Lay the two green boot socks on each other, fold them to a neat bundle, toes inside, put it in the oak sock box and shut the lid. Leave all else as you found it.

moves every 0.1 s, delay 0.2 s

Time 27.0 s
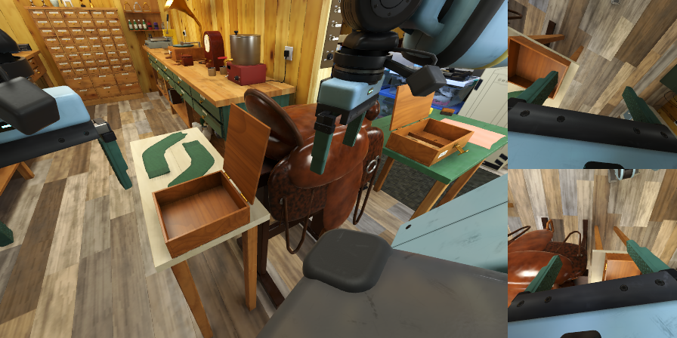C536 R535550329499600500431499428110e609513318 L445549296500600500431500428110e414506226 E454537

hold
E510502
E535508
E569517
E600524
E619529
E621529
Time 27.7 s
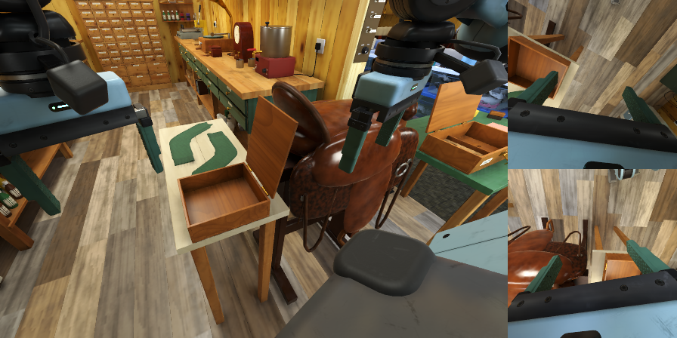C538 R551550322499600500420499440110e623512298 L457549305500600500420500441110e415505241 E464539

E605526
E573518
hold
hold
hold
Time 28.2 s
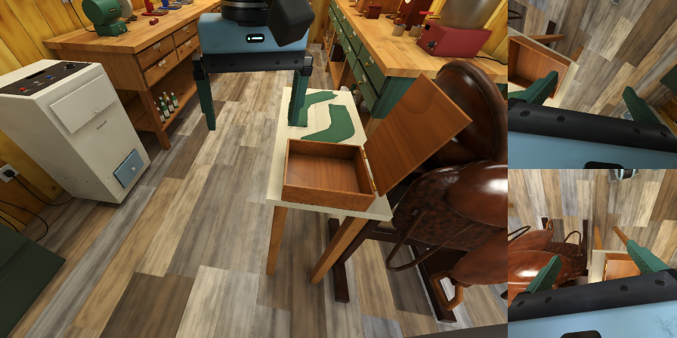C546 R591547283499600500400499491110e639509225 L502546317500600500400500491110e432503285 E495547

hold
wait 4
B501501499
B501503498
B502504496
B502505495
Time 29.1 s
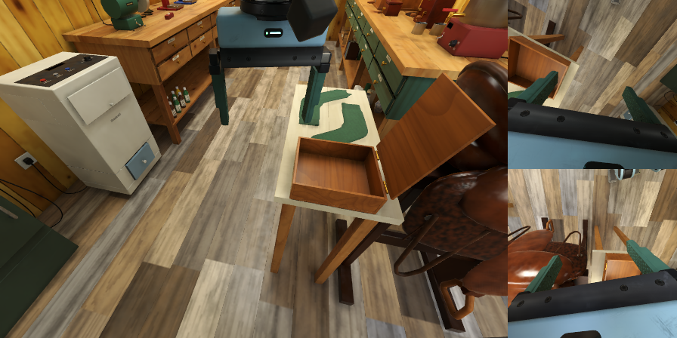C547 R592547280499600500400499494110e639509221 L505546317500600500400500495110e434503287 E497547

B503506494
B503507494
B504508492
B504509491
B505511490
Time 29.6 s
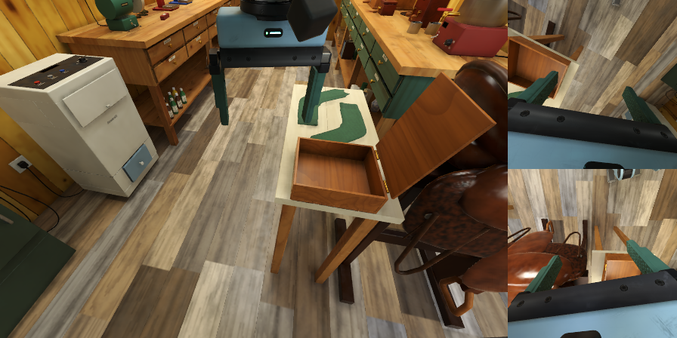C547 R592547280499600500400499494110e639509221 L505546317500600500400500495110e434502287 E497547

B506512489
B506513488
B507514487
B507515486
B508516484
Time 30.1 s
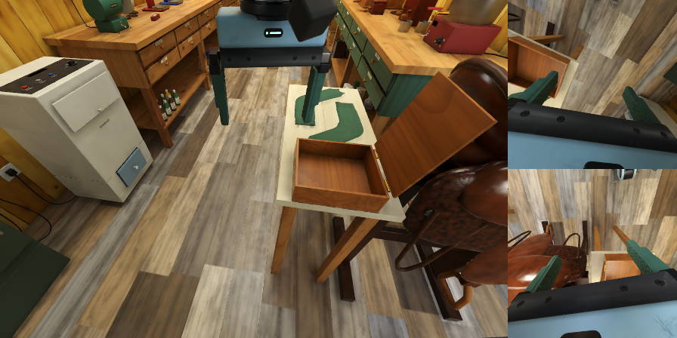C547 R592547280499600500400499494110e639509221 L505546317500600500400500495110e434502287 E497547

B508518483
B509519482
B509519482
B510520481
B511522480
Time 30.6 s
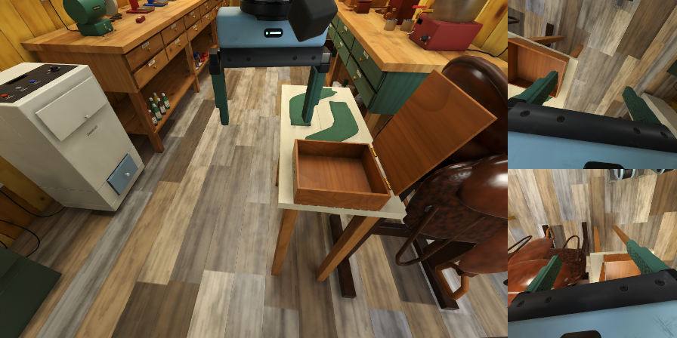C547 R592547280499600500400499494110e639509221 L505546317500600500400500495110e434502287 E497547

B511523478
B511524478
B512524477
B513525476
B513526475
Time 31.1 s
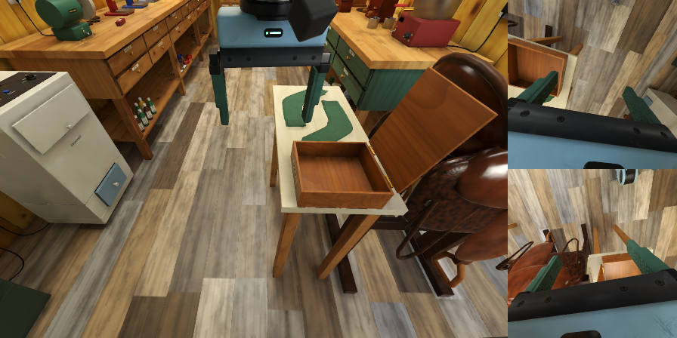C547 R592547280499600500400499494110e640509221 L505546317500600500400500495110e435502286 E497547

B513527474
B514528473
B514529472
B515530472
B515531471
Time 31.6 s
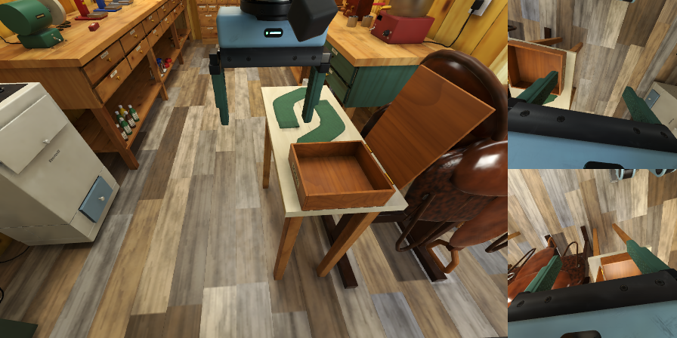C547 R592547280499600500400499494110e640509222 L505546317500600500400500495110e435503286 E497547

B515532470
B516532469
B517533469
B517534468
B517534468
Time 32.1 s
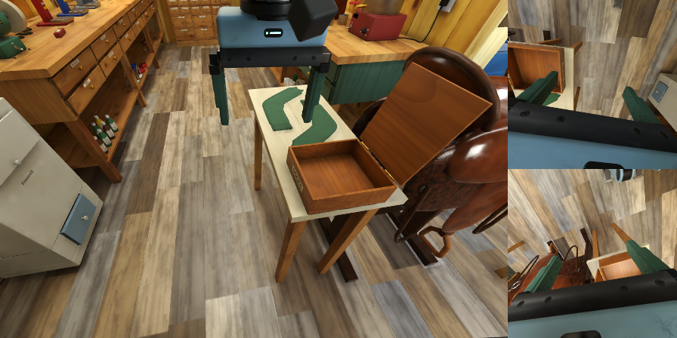C547 R592547280499600500400499494110e639509221 L505546317500600500400500495110e434503287 E497547

B517534467
B517535466
B518536465
B519537465
B519538465
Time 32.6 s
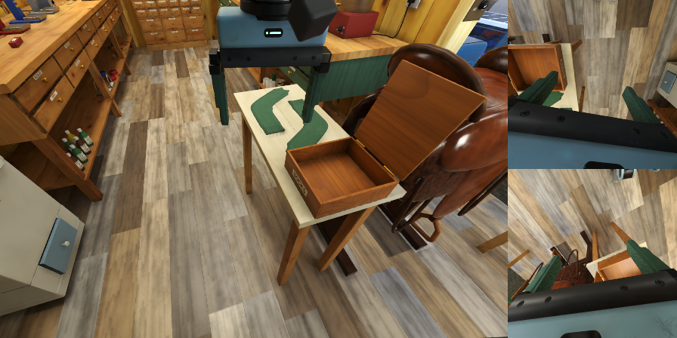C547 R592547280499600500400499494110e641509222 L505546317500600500400500495110e435502286 E497547

B519538464
B519538464
B519538463
B519539463
B520539463
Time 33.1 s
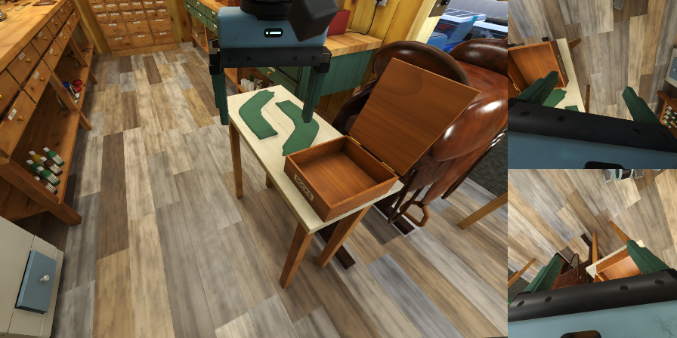C547 R592547280499600500400499494110e641509222 L505546317500600500400500495110e435502286 E497547

B520540462
B520540462
B520540462
B521540461
B521541461
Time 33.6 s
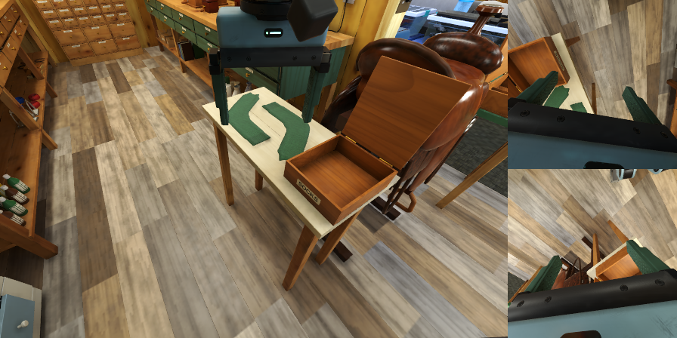C547 R592547280499600500400499494110e641509222 L505546317500600500400500495110e435502285 E497547

B520541461
B520541461
B521541461
B521541461
B521541461
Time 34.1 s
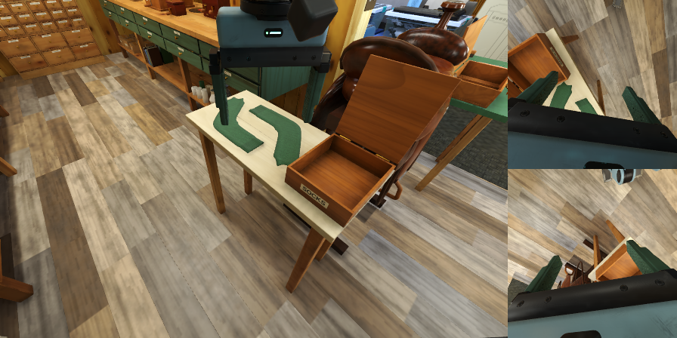C547 R592547280499600500400499494110e641509222 L505546317500600500400500495110e435503286 E497547

B521541460
B521541460
B521541461
B520541461
B520541461
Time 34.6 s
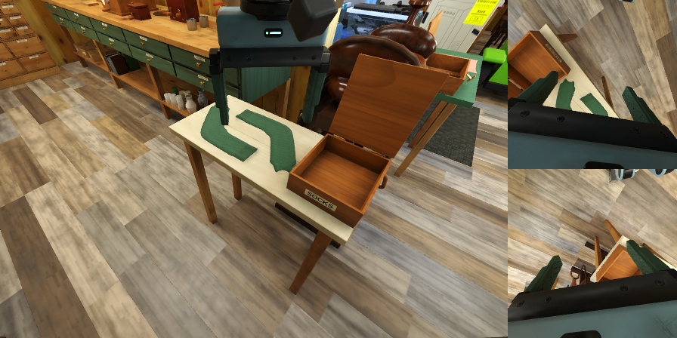C547 R592547280499600500400499494110e641509222 L505546317500600500400500495110e435502285 E497547

B521541461
B521540462
B520540462
B520540462
B520540462
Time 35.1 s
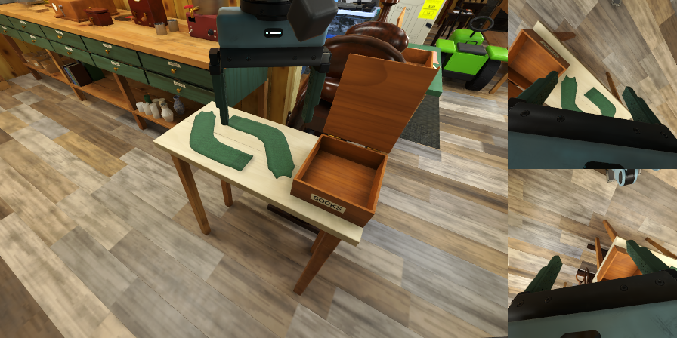C547 R592547280499600500400499494110e641509222 L505546317500600500400500495110e435502285 E497547

B520539462
B520539463
B519539463
B519538464
B519537464
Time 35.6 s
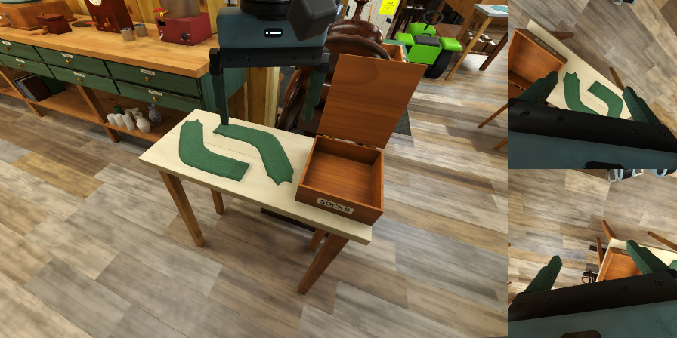C547 R592547280499600500400499494110e641509222 L505546317500600500400500495110e435502285 E497547

B519537464
B518537465
B518536466
B518536466
B517535466
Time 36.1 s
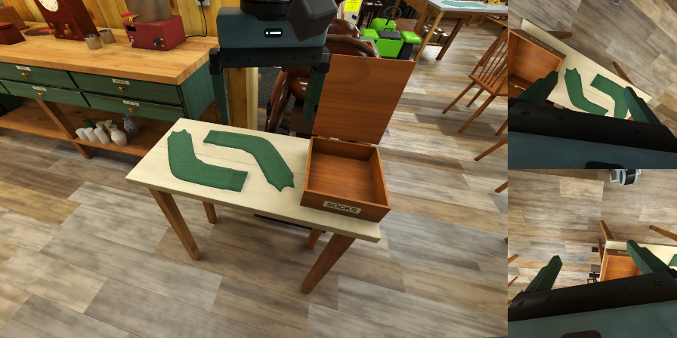C547 R592547280499600500400499494110e641509222 L505546317500600500400500495110e435502286 E497547

B517534467
B517534468
B516533469
B516532470
B516532470
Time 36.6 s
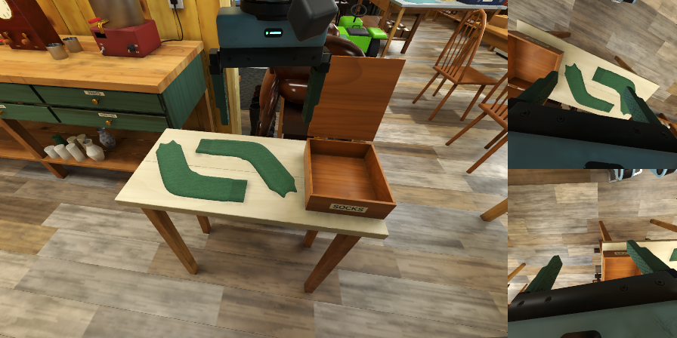C547 R592547280499600500400499494110e641509222 L505546317500600500400500495110e435502286 E497547

B515531470
B515530471
B514529473
B514528473
B514527474
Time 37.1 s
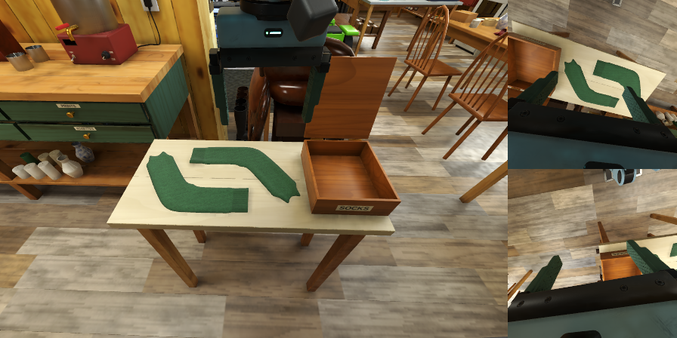C547 R592547280499600500400499494110e641509222 L505546317500600500400500495110e435502286 E497547

B513527475
B512526476
B512525476
B512524477
B511523479
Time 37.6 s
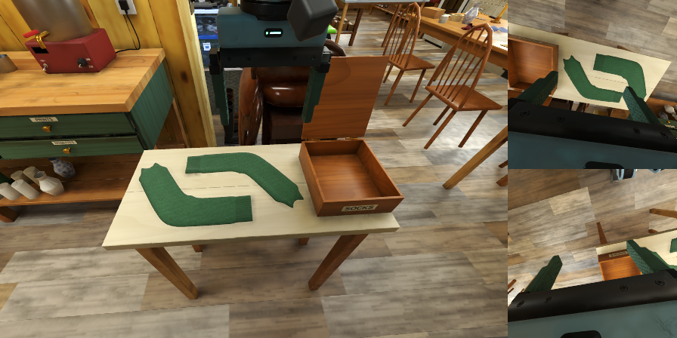C547 R592547280499600500400499494110e640509221 L505546317500600500400500495110e435502286 E497547

B510521480
B510520480
B510520481
B509519482
B508518484
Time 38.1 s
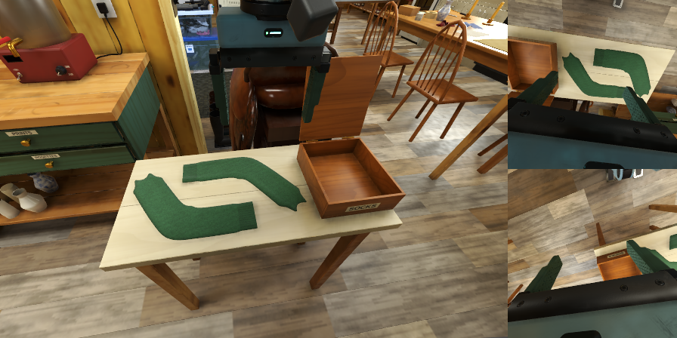C547 R592547280499600500400499494110e639509221 L505546317500600500400500495110e434502287 E497547

B508517485
B507515485
B507514486
B506513487
B506512489
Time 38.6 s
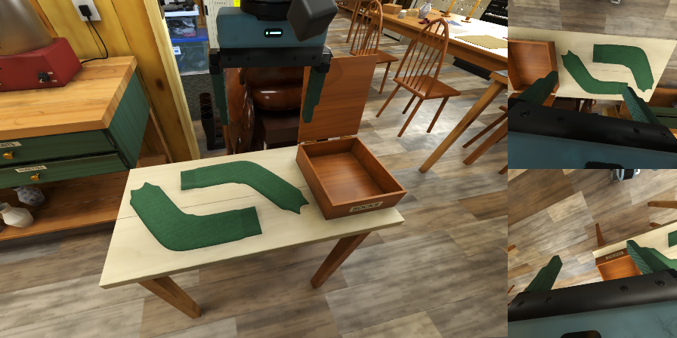C547 R592547280499600500400499494110e640509221 L505546317500600500400500495110e435502287 E497547

B505511490
B505510491
B504509492
B503507493
B503506494
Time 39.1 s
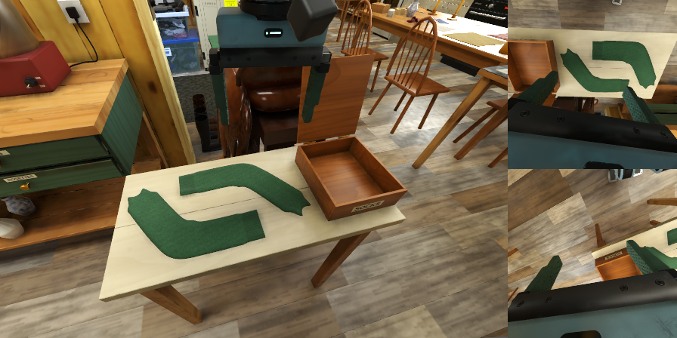C547 R592547280499600500400499494110e639509221 L505546317500600500400500495110e434502287 E497547

B503505495
B502504496
hold
B500501499
hold
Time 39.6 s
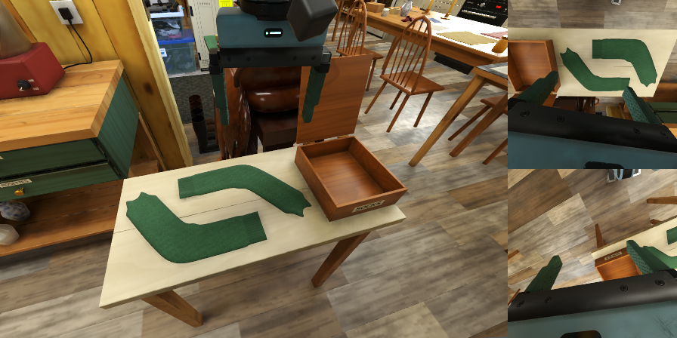C547 R592547280499600500400499494110e639509221 L505546317500600500400500495110e434502287 E497547

hold
hold
L490511505500499500460
L480523511500497500460
L469535517500495500460
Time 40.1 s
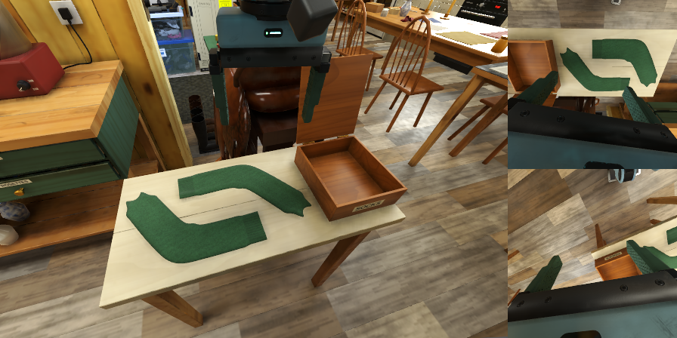C547 R592547280499600500400499494110e639509221 L504546317500600500400500495109e434502287 E497547

L463542521500494500460
L459546523500494500460
L459546523500494500471e469522502
L459546522500494500500e472520500
L459546522500494500500
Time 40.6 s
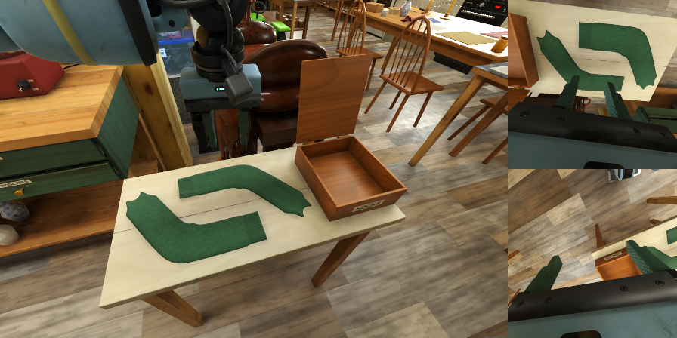C547 R592547280499600500400499494110e639509221 L486567328500600500401500485037e420513290 E497547

L459547522500494500500
L460546523501494500500
L460545522501494501500
L462542520500494501500
L470534516500495500500
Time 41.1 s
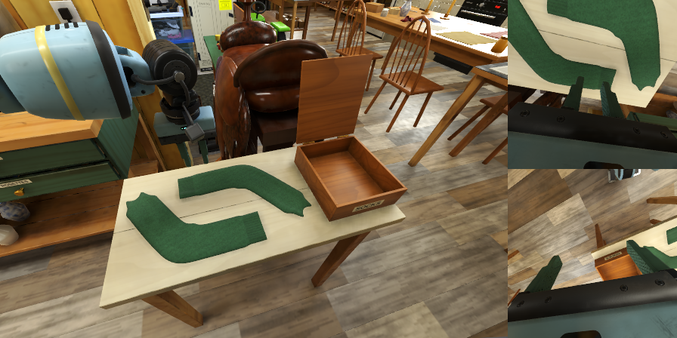C547 R592547280499600500400499494110e639509221 L464592340500600500403500474029e406526290 E497547

L480523511
L490511505501499500500
L497503502
hold
hold
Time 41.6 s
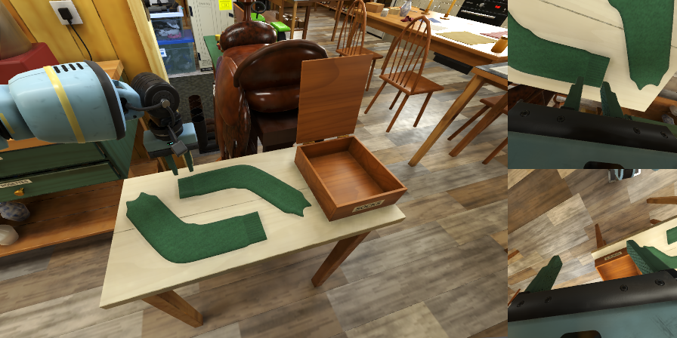C547 R592547280499600500400499494110e639509221 L453605346500600500405501468029e401535290 E497547

L501515501
L502530501e506511504
L502537501499501500500
L502534502
L500529501
L500520501
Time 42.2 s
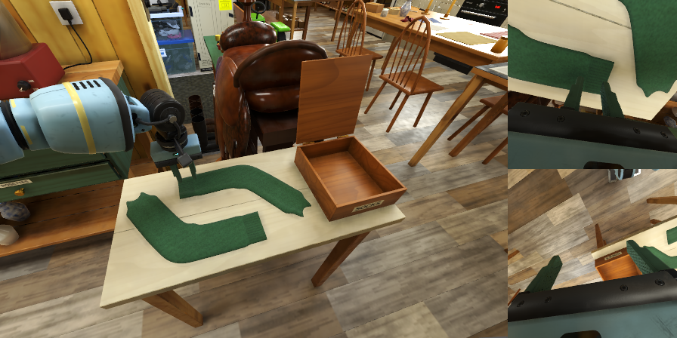C547 R592547280499600500400499494110e639509221 L453618347500600499405500469029e404542291 E497547

L500510500
hold
hold
hold
L500503499500500500490
L500503500500500500490
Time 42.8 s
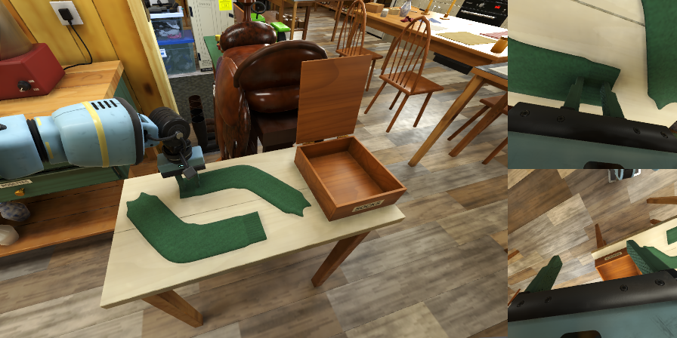C547 R592547280499600500400499494110e639509221 L453624347500600500405500469029e405545292 E497547

L500503500500500500490
L500503500500500500490
L499503500500500500491
L499503499500500500495
hold
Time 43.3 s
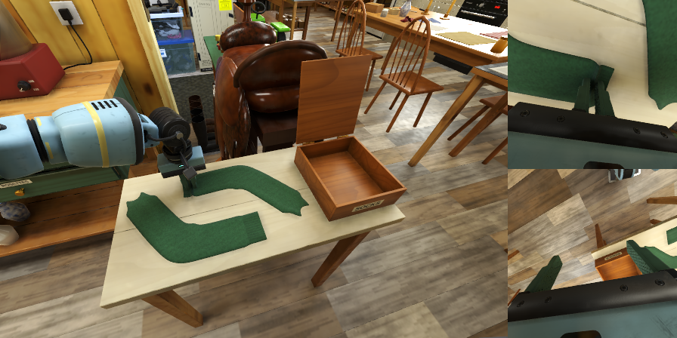C547 R592547280499600500400499494110e639509221 L453624347500600500405501469007e405545292 E497547

hold
hold
hold
L500503499499500501490
hold
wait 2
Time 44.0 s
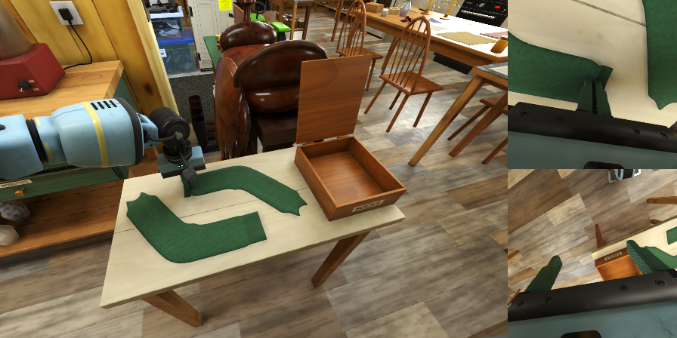C547 R592547280499600500400499494110e639509221 L453624347500600500405500469003e405545292 E497547

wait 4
L501497499
L505486499
L512467500
L520448500
L525437499
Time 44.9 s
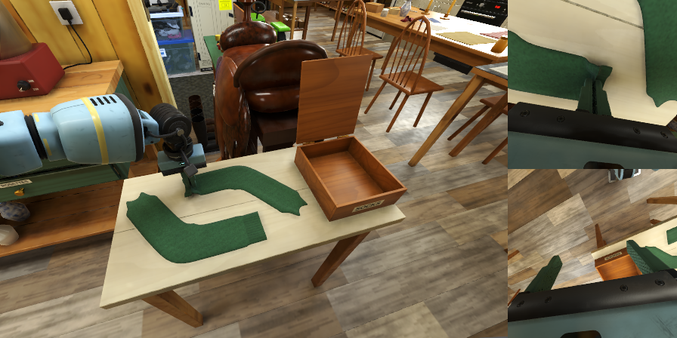C547 R592547280499600500400499494110e639509221 L455620347500600500405500469003e405543292 E497547

Re500501500 L527434499e516466501
L527434499500500499500e518465500
L527434499501500499500
L525433499503500499500
L522435499503500499500
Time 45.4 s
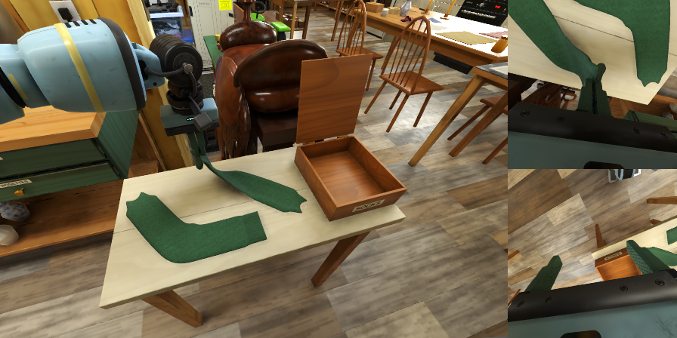C547 R592547280499600500400499494110e639509221 L468586346500600500405501469003e411527292 E497547

L518434500503500499500
L514434500503501499500
L507437499503499499500e516471490
L500443499503496499500e511473488
L492453499503492499500e505478489
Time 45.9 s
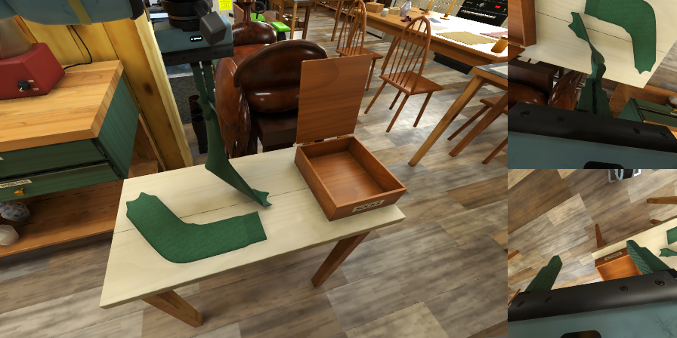C547 R592547280499600500400499494110e639509221 L478550346502600506405504470003e421511290 E497547

L485465499502487498500
L478478499500480498500
L473489499500474498500
L468497498499468498500
L464499497499463497500
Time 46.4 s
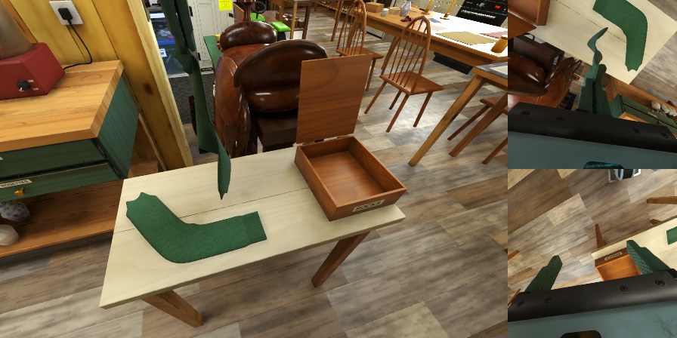C547 R592547280499600500400499494110e639509221 L471530346503599510416508447003e422501285 E497547

L460500497499457496500e472495487
L455501497499452496500e470495484
L453500496500448495500e470496483
L452500496500446495500e471498483
L452500496500446496500e475498484
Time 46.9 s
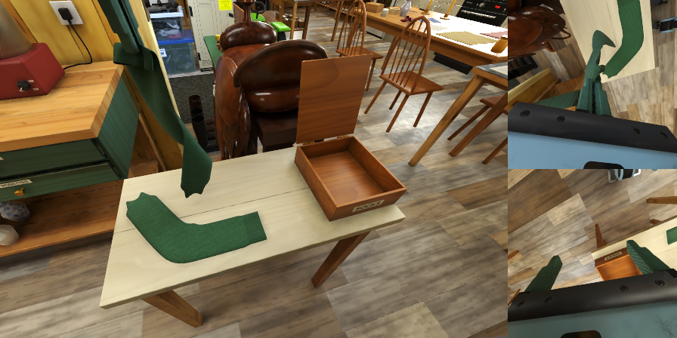C547 R592547280499600500400499494110e639509221 L450530344501599510478510403003e408498279 E497547

L454500497500446496500e479498485
L458501497500446495500e482499486
L463500497500447495500e485498487
L468501497500450496500e486503492
L472502498500454496500e487506495
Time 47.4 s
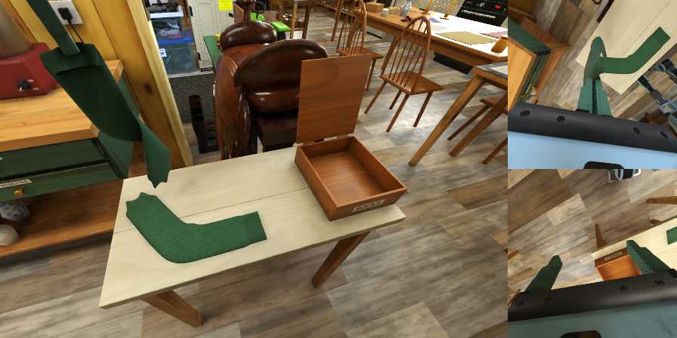C547 R592547280499600500400499494110e639509221 L425530342499599511571508430003e395497270 E497547

L477504499500460496500
L482502499501465497500
L487502499501472498500
L492502499500478499500e496505500
L496503500500484499500e497507502
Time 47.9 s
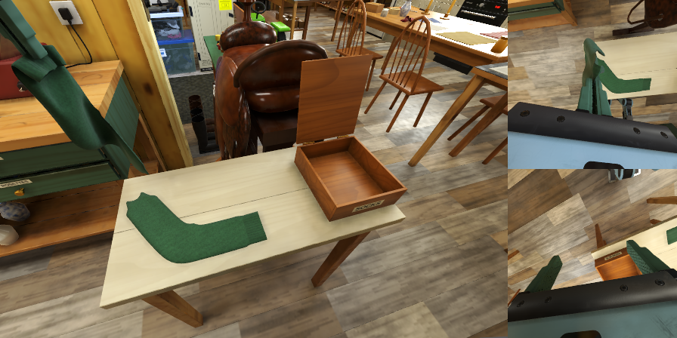C547 R592547280499600500400499494110e639509221 L413531341498599510600502498003e389499266 E497547

L499502501500489499500
L500500500500494499500
hold
hold
hold
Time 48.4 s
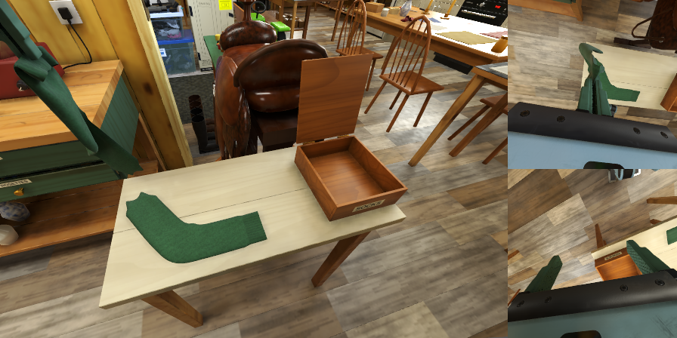C547 R592547280499600500400499494110e639509221 L411532341498599510598500520003e388501266 E497547

hold
L505511492
L511522483499500500500
L516526475e480514490
L521523469498499499500e481514490
